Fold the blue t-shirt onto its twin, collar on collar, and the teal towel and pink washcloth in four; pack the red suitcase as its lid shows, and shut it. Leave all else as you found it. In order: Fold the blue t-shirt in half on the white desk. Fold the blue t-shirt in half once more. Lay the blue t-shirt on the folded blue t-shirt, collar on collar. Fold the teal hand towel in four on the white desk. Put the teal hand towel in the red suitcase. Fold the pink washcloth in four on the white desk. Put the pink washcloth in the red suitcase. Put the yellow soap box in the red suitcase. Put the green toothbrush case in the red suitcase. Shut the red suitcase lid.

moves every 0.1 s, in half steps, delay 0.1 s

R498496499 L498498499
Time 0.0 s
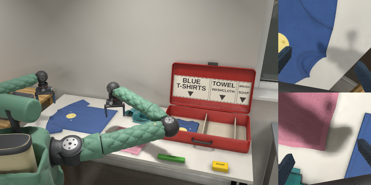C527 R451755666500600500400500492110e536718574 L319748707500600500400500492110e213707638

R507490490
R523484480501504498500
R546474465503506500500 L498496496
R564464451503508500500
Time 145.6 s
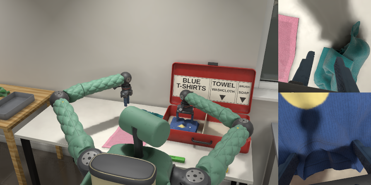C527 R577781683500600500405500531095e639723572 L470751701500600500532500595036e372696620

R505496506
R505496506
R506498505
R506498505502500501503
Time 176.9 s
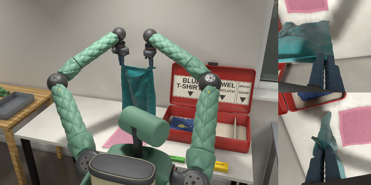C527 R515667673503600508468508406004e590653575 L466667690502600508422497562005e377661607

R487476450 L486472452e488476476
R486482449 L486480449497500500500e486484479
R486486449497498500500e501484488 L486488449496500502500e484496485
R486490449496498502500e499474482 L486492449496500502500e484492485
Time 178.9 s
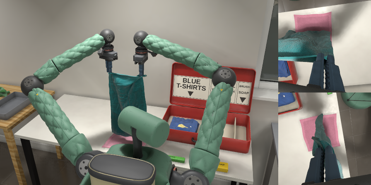C527 R498661623498600495468495405004e602640559 L449660639499600495422502562005e351655581

R490496457 L487494458496500502500
R492496467496500502500 L492496467
R497496480 L499496482
L500496493
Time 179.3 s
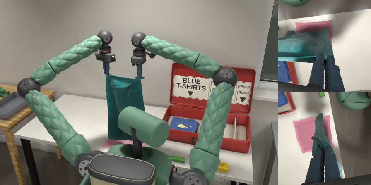C527 R496660615497600492468492405004e603640559 L447660631498600493422503562005e348656579

hold
hold
hold
B500502500
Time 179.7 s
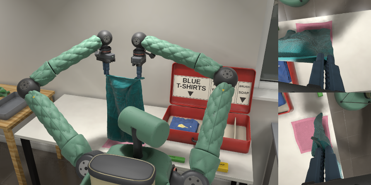C527 R496660615497600492468491406004e603640559 L447660632498600492422503562005e348657579

B500506500
B500511500
B500517500
B500523500
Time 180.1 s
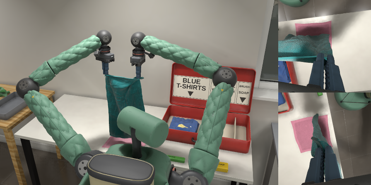C527 R493660616497600492468491405004e598640560 L444660632498600492422503562005e344657580

B500529500
B499534500
B499539499
B500543499
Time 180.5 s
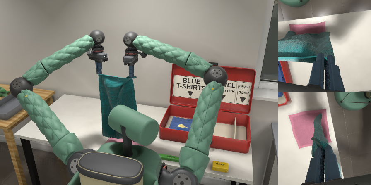C527 R481660620497600492468491406004e586640564 L432660636498600492422503562005e331657584

B500547500
B499551501
B499552500
B500554500
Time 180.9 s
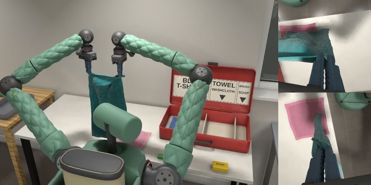C527 R462660626497600492468491406004e567640570 L413660643498600492422503562005e312657591

B500557500
B499557500
B499556500
B499557500
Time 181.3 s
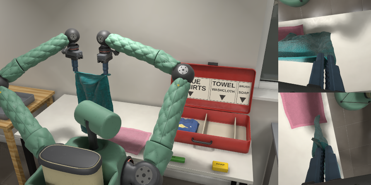C527 R440660633497600492468491406004e545640577 L391660650498600492422503562005e290657598

B499555500
B499553500
B500552500
B500548499
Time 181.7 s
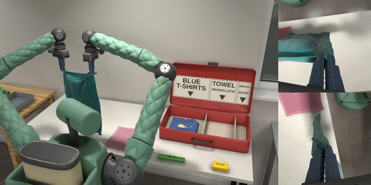C527 R419660640497600492468492406004e524640584 L370660656498600492422503562005e269656605

B500544500
B499540500
B500535500
B500530500
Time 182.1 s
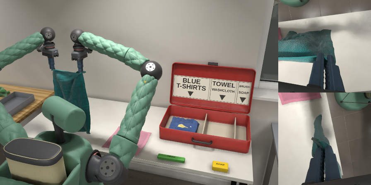C527 R402660645497600492468491406004e508640589 L353660662498600492422503562005e253656610

B500524500
B499519500
B500513500
B500507500
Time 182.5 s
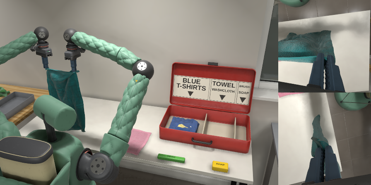C527 R394660648497600492468491406004e501640591 L344660665498600492422503562005e246656613

hold
hold
hold
hold
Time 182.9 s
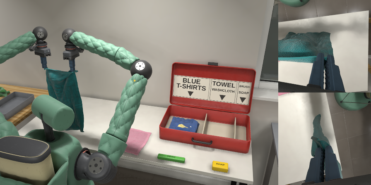C527 R393660648497600492468491406004e500640592 L344660665498600492422503562005e245656613

hold
hold
hold
hold
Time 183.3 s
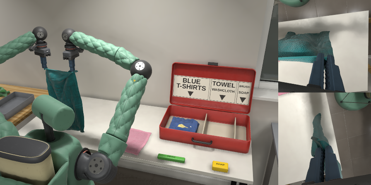C527 R392660649497600492468491406004e499640592 L343660665498600492422503562005e245657613

hold
hold
R500498497
hold
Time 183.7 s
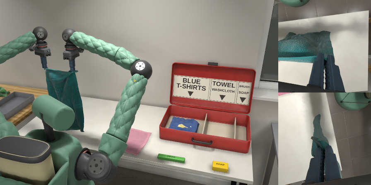C527 R393660648497600492468491406004e499640592 L344660665498600492422503562005e245657613

hold
hold
hold
hold
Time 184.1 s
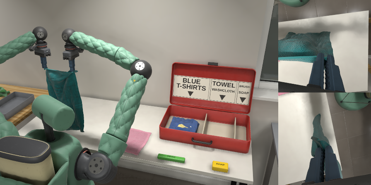C527 R392660649497600492468491406004e499640592 L343660665498600492422503562005e245656613

hold
hold
hold
hold
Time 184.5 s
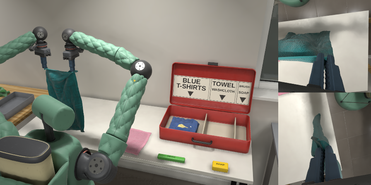C527 R392660649497600492468491406004e499640592 L343660665498600492422503562005e245657613

hold
hold
hold
hold
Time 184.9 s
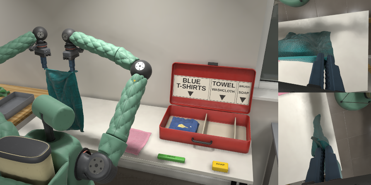C527 R392660649497600492468491406004e499640592 L343660665498600492422503562005e245657613

hold
hold
hold
hold
